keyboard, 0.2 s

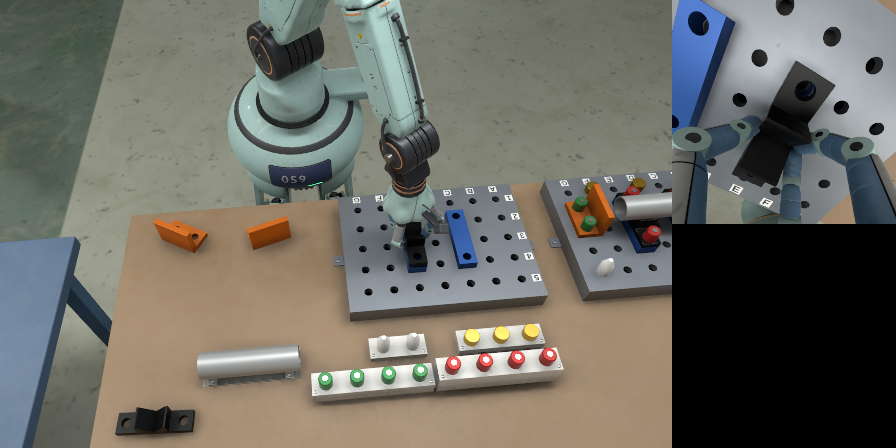R 118 883 612, 7 100 -2, -99 7 -8, 27, tips 0 -32 146, 8 14 141, -8 14 141. Base. Camera 961, -2 81 59, 100 3 0

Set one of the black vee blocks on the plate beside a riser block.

> f2 x15
